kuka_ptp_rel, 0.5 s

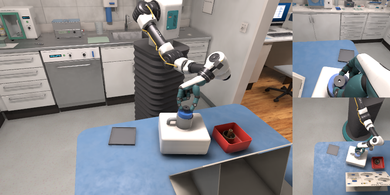R joints 46 -6 58 -54 -108 134, 575 -327 190, 39 -37 -84, -69 -72 0, 16, tips 15 26 124, 15 68 125, 7 45 63, -10 43 56, -22 42 51. Torso joints 452. Base. Camera 969 -798 623, -69 47 -55, 55 83 2

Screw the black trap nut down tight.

PTP_REL {A1 -9.67, A2 6.86, A3 25.46, A4 21.89, A5 11.41, A6 -54.06}
GRIP(19.4)
SET_thumb({thumb_x -0.1, thumb_y -1.1, thumb_z 0.0})
SET_index({index_x 0.1, index_y 1.4, index_z 0.1})
SET_middle({middle_x 0.0, middle_y -1.7, middle_z 7.3})
SET_ring({ring_x 0.1, ring_y -1.9, ring_z 5.9})
SET_little({little_x 0.1, little_y -1.7, little_z 4.1})
